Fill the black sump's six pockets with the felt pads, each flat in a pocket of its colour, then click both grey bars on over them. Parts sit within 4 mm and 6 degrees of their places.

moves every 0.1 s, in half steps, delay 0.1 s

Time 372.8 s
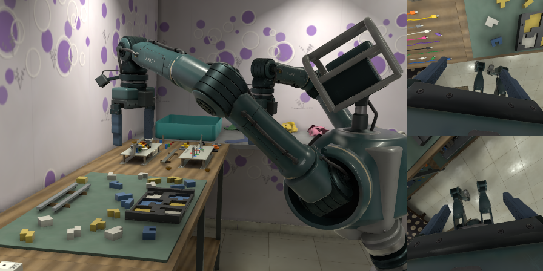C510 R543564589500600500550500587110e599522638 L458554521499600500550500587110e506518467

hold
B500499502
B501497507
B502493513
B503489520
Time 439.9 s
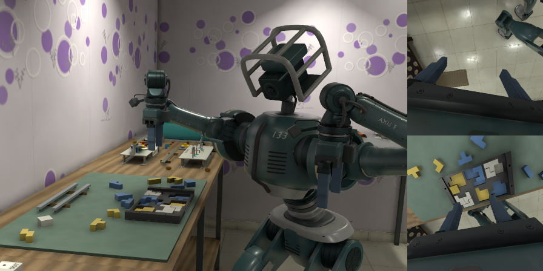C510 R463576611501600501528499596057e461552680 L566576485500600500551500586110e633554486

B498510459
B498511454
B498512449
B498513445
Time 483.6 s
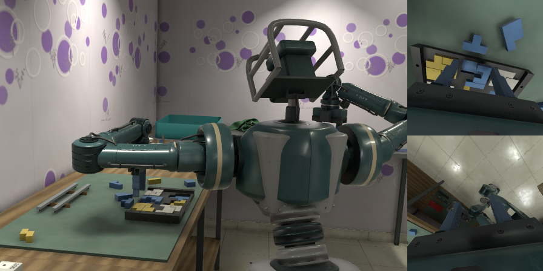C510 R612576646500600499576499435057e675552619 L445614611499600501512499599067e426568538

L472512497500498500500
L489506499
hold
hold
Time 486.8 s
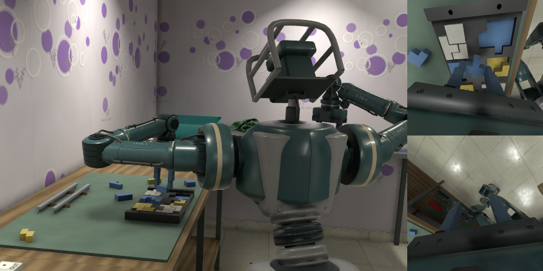C510 R612576646500600499576499435057e675552619 L470611621494600493581501442040e428570568

L541498516498582501500
L541500516498582504500
L537502514498582504500
L531504513500580503500
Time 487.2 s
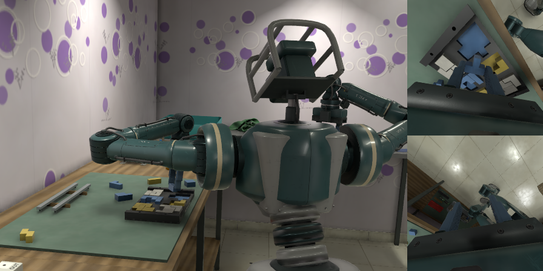C510 R612576646500600499576499435057e675552619 L479611624487599498532502405040e431570578

L524504511500566503500
L519504508500548503500
L511508504500526500500
L503512500
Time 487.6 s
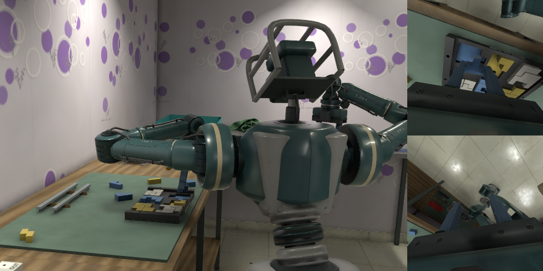C510 R612576646500600499576499435057e675552619 L484612626485599503488501401040e432571582

L499508498500502500500
hold
L500500500
hold
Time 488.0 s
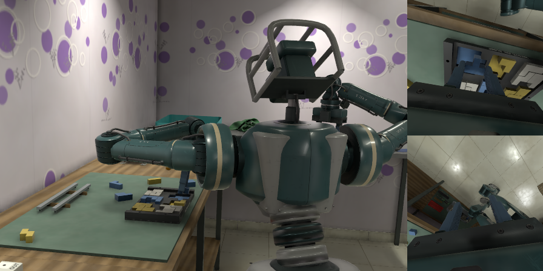C510 R612576646500600499576499435057e675552619 L484613626485599503486501401040e432571581

hold
L500504500
L500510500
L500512500
L498510501
L498510501
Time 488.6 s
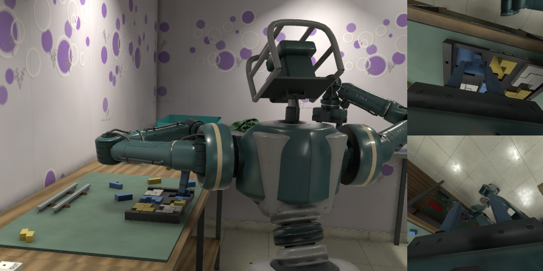C510 R612576646500600499576499435057e675552619 L484615626485599503486501401040e432572581

L500510500
L500508500
L500506500
L502506499
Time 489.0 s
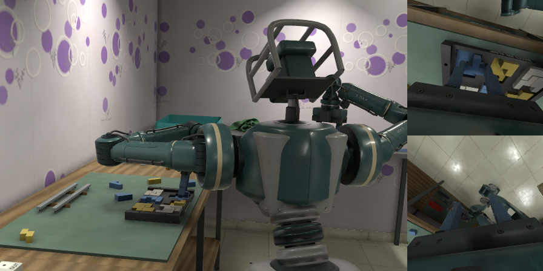C510 R612576646500600499576499435057e675552619 L484617626485599503486501401040e432573581

L504506499e497494500
Re500500500 L503504500
L500502500
L502504499
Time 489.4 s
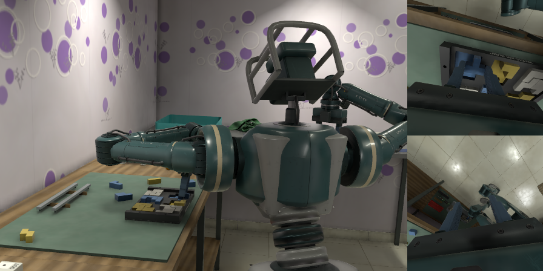C510 R612576646500600499576499435057e675552619 L485618626485599504486501401040e432571581

L500506500502502499500
L500506500500502490500
L500500500500500500500
hold
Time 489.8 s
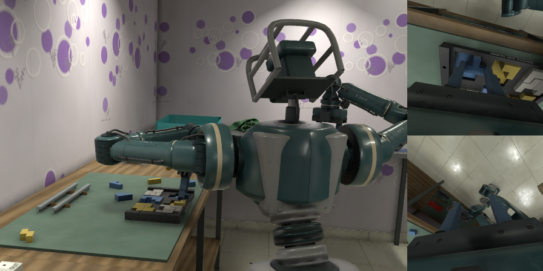C510 R612576646500600499576499435057e675552619 L484619626488599504486502401040e432572580

hold
hold
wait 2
L502498499
L502494499
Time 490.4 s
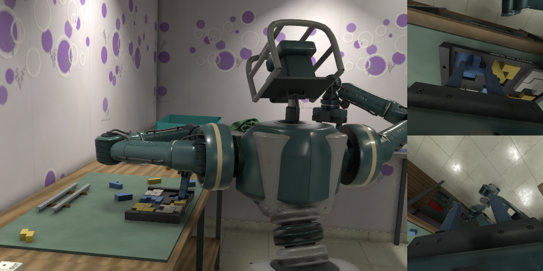C510 R612576646500600499576499435057e675552619 L484618626485599504486502401040e432572581

L503490500
L501488502
L500490500
L497496500
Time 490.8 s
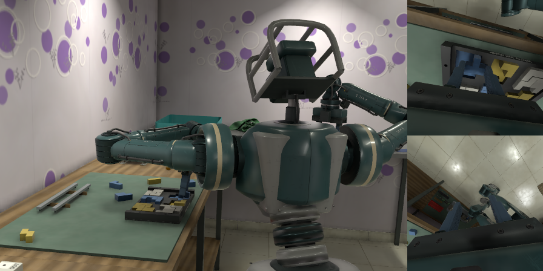C510 R612576646500600499576499435057e675552619 L485616626485599504486502401040e432571581

L497502500
L497506500
L500506500
L503506500
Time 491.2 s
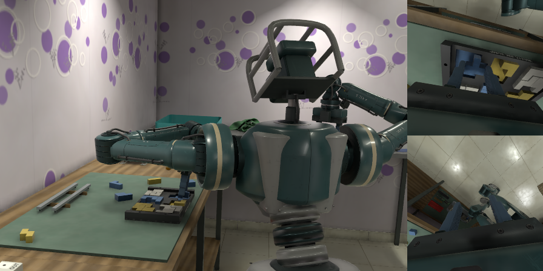C510 R612576646500600499576499435057e675552619 L484617626485599504486502401040e432571581

L504506499
hold
L502504499
L502506499
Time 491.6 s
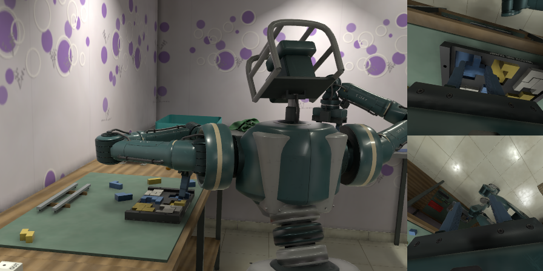C510 R612576646500600499576499435057e675552619 L485618626485599504486502401040e432571581

L500500500
hold
hold
hold
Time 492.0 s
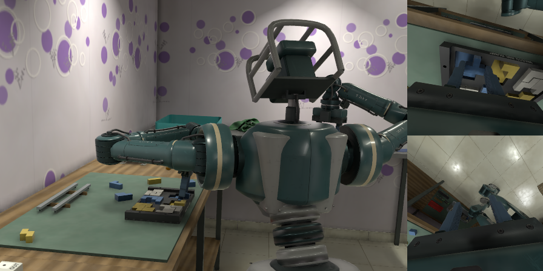C510 R612576646500600499576499435057e675552619 L485618626485599504486502401040e432572581

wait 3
L500496500
L500490500
L500488500
L500492500
L498500501
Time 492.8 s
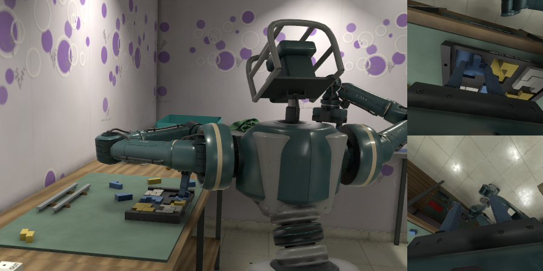C510 R612576646500600499576499435057e675552619 L485616626485599504486502401040e432571581

L497504500
L497506500
L502506499
L504506499
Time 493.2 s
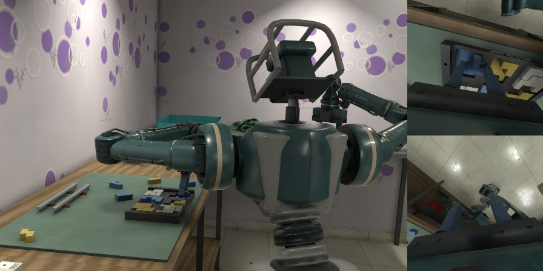C510 R612576646500600499576499435057e675552619 L484617626485599504486502401040e432571581

L504506499
hold
L502504499500502500500
L502506499
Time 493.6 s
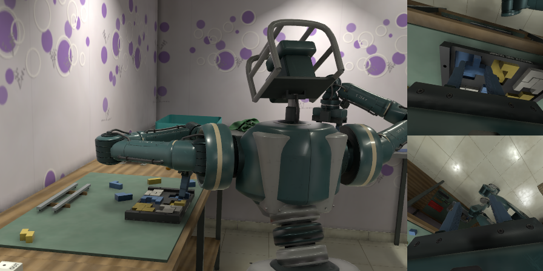C510 R612576646500600499576499435057e675552619 L485618626485599504486502401040e432572581

L500506500499500496500
L503500500500500500500
hold
hold
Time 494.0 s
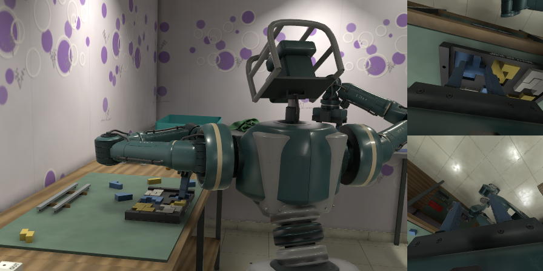C510 R612576646500600499576499435057e675552619 L485618626485599504485502401040e432572581

L500500500
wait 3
L500494500
L500490500
L500488500
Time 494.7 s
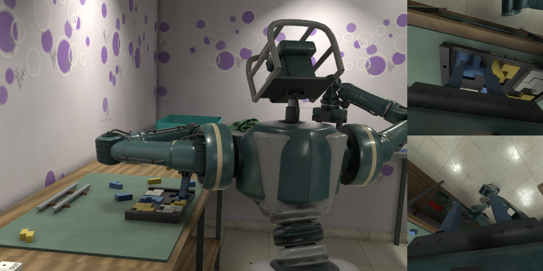C510 R612576646500600499576499435057e675552619 L485617626485599504485502401040e432571581

L498494501499500498500
L498500501
L498506501
L500508500
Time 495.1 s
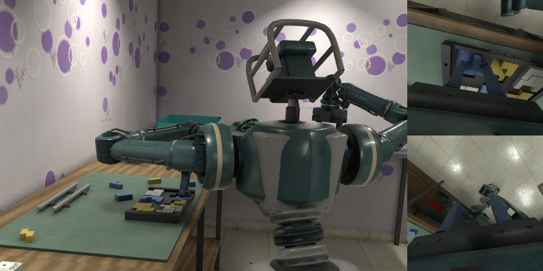C510 R612576646500600499576499435057e675552619 L485616626485599504485502401040e432571581

L502506499
L504504499
L504504499
L502506499
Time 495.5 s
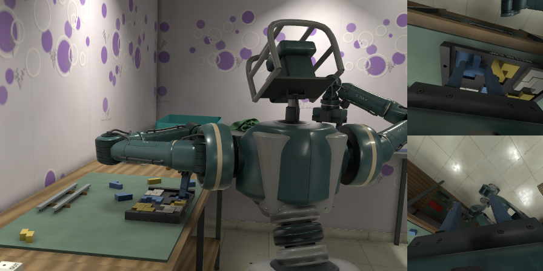C510 R612576646500600499576499435057e675552619 L485618626485599504485502401040e432572581

L500500500
hold
hold
hold
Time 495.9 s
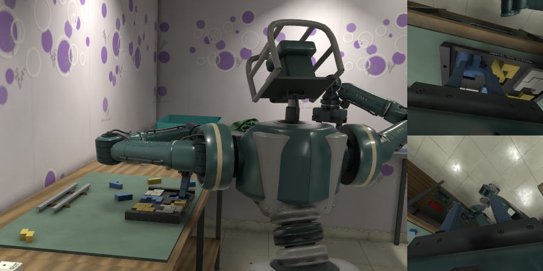C510 R612576646500600499576499435057e675552619 L485618626485599504485502401040e432572581

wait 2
L502498499
L502494499
L503490500
L500490500
L497496500
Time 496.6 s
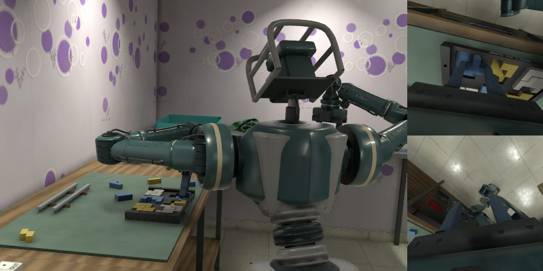C510 R612576646500600499576499435057e675552619 L485616626485599504485502401040e432571582

L497502500
L498506501
L500506500
L503506497
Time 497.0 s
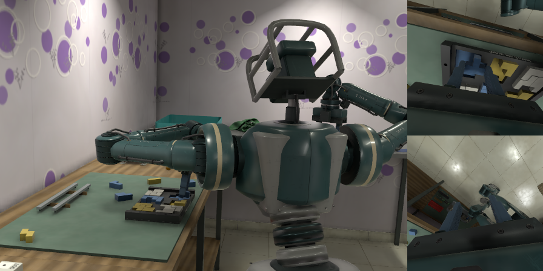C510 R612576646500600499576499435057e675552619 L485617626485599504485502401040e432571581

L504506499
L503504500
L500500500
L502498499
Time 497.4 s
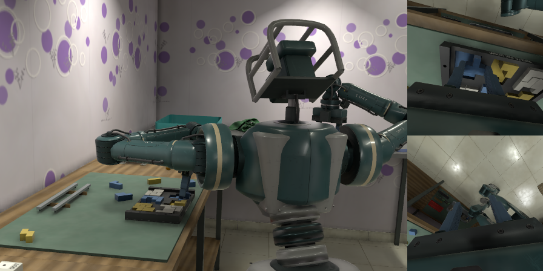C510 R612576646500600499576499435057e675552619 L485617626485599504485502401040e432572581

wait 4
L503500500
L503496500
L503492500
L501492502500502500500
L497498503
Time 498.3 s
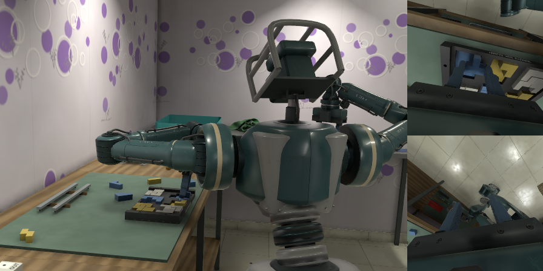C510 R612576646500600499576499435057e675552619 L486616626485599504485502401040e432571582

L496504501
L497506500
L500506500
L504506499
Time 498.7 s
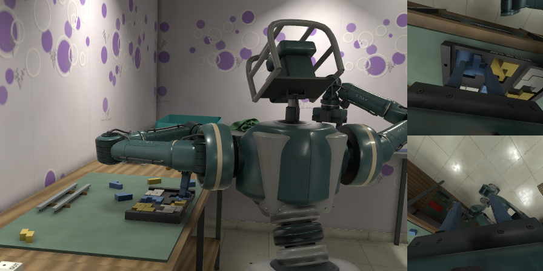C510 R612576646500600499576499435057e675552619 L485617626485599504484501401040e432572581

L504506499
L503504500
L502498499
L502498499
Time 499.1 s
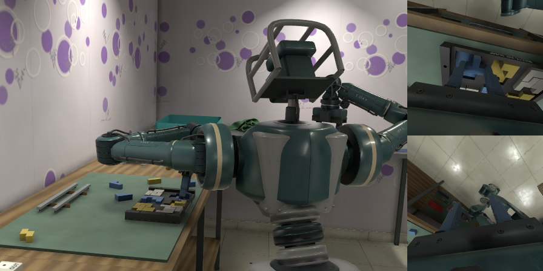C510 R612576646500600499576499435057e675552619 L485618626485599504484502401040e432572582

hold
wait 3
L501500502500500497500
L500502500499500493500
L500502500500500487500
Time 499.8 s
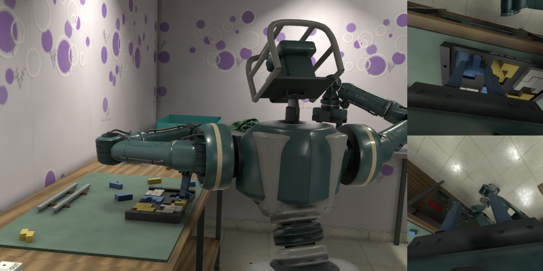C510 R612576646500600499576499435057e675552619 L485617626486599504484502401040e432572581

L500504500499500486500
L498504501497500487500
L497506500497500487500
L499506498498500488500
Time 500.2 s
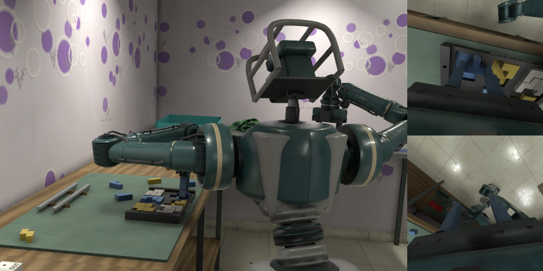C510 R612576646500600499576499435057e675552619 L485618626496600502484502401040e430573576

L499506498
L500504500
L500504500
L500504500
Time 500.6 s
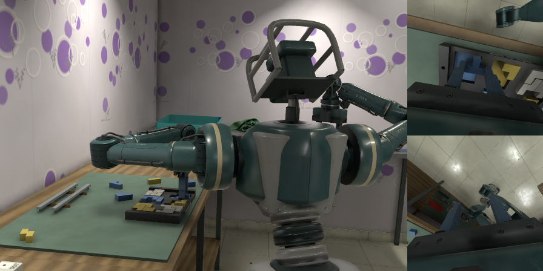C510 R612576646500600499576499435057e675552619 L485619626500600502484502401040e430573575

hold
hold
hold
L500500500500500500517
hold
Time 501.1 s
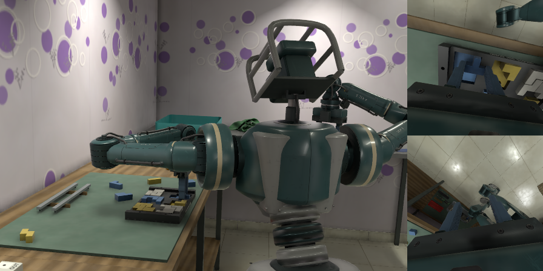C510 R612576646500600499576499435057e675552619 L485620626500600502484502401040e430573575

hold
hold
hold
hold
L500492500
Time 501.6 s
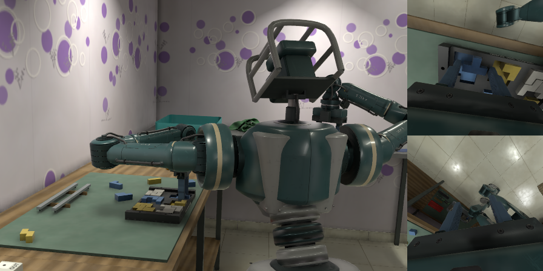C510 R612576646500600499576499435057e675552619 L485620626500600502484502401057e430573575

L500476500
L502468512500496500492
L502474537500488500500
L507484569500480500500
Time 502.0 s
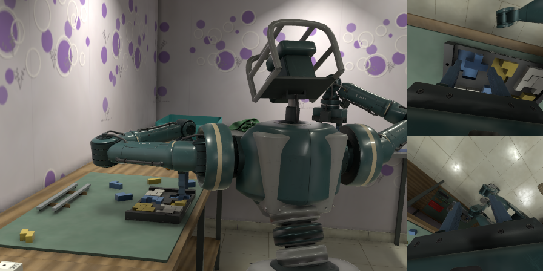C510 R612576646500600499576499435057e675552619 L485614629500600502488502401049e431572578

L510492602498472501500
L511496622498466501500
L512500629500466500500e555492587
L511504625503466500500
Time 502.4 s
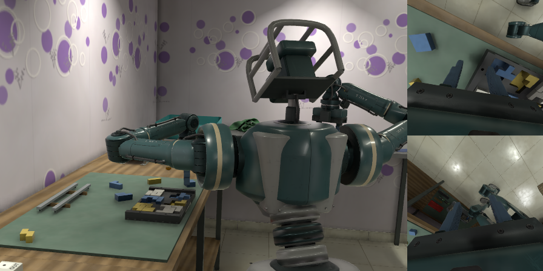C510 R612576646500600499576499435057e675552619 L488613654500600500511500401049e441572596

L509506613501466502500
L507510595501468502500
L507512572503474500500
L504510546503482500500
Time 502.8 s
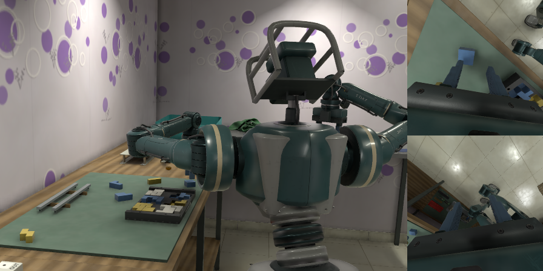C510 R612576646500600499576499435057e675552620 L490615674500600500534500406049e453571609

L499506521
hold
hold
hold
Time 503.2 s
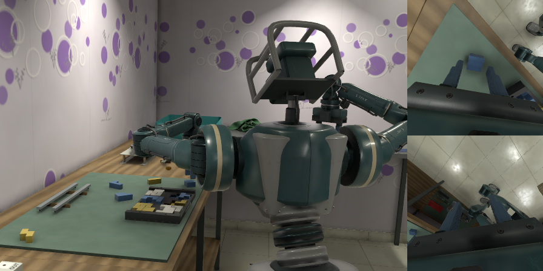C510 R612576646500600499576499435057e675552620 L490616677500600501537501407049e455572611

L502520499
L502538499
L500532500
L500516500500500500475
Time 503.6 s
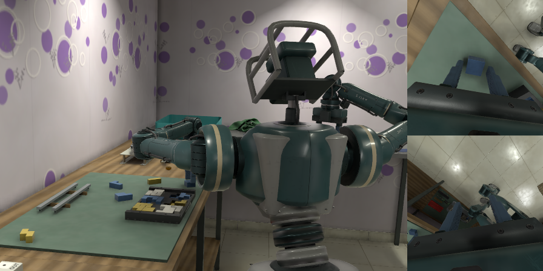C510 R612576646500600499576499435057e675552619 L490621677500600501537501407049e455574611

hold
hold
hold
hold
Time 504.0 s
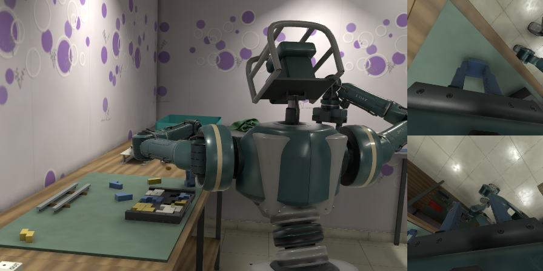C510 R612576646500600499576499435057e675552619 L490622677500600501537501407029e455575611

hold
L500496500
L500472500
L500448497
L496454475500508500500e482472487
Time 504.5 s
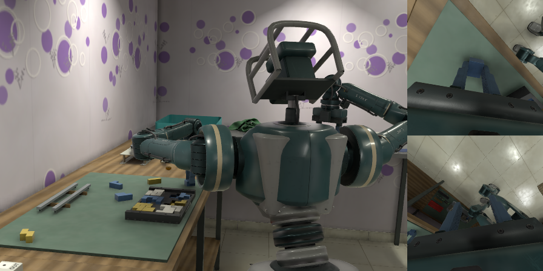C510 R612576646500600499576499435057e675552619 L490618677500600501537501407028e455572611

Re501500502 L487476449500518500500e461486467
L476488416500526500500e439502441
L472492392498530501500e430504423
L471494382497532500500e431498414
